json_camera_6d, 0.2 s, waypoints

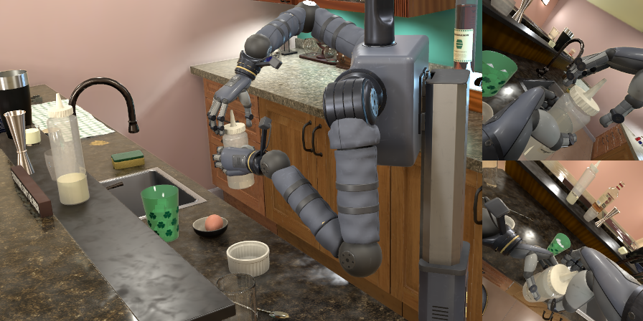R -18 -91 1797, 7 94 34, -82 25 -51, 79, tips 14 0 124, 21 93 126, 4 94 125, -12 92 122, -28 92 108. L -15 -28 1826, 4 -15 99, 100 -6 -4, 53, tips 17 -9 124, 20 -76 126, 3 -78 125, -13 -83 122, -27 -87 110. Camera 1748, -7 -94 -33
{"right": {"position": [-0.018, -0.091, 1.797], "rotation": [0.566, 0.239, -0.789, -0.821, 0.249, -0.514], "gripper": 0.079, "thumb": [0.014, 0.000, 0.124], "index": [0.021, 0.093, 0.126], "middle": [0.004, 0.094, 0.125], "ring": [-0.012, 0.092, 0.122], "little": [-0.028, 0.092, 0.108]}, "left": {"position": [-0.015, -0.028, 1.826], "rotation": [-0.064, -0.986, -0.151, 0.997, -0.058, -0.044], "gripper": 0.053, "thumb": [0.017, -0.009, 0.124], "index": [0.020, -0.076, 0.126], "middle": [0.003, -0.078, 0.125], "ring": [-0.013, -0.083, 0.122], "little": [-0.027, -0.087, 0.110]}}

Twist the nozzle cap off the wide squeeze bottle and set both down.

{"right": {"position": [-0.017, -0.092, 1.796], "rotation": [0.258, 0.307, -0.916, -0.963, 0.155, -0.219], "gripper": 0.077, "thumb": [0.015, 0.001, 0.124], "index": [0.021, 0.093, 0.126], "middle": [0.004, 0.093, 0.125], "ring": [-0.012, 0.093, 0.122], "little": [-0.028, 0.094, 0.108]}, "left": {"position": [-0.015, -0.029, 1.825], "rotation": [-0.064, -0.986, -0.151, 0.997, -0.058, -0.045], "gripper": 0.038, "thumb": [0.020, -0.046, 0.117], "index": [0.020, -0.057, 0.122], "middle": [0.004, -0.067, 0.122], "ring": [-0.012, -0.078, 0.121], "little": [-0.027, -0.089, 0.110]}}
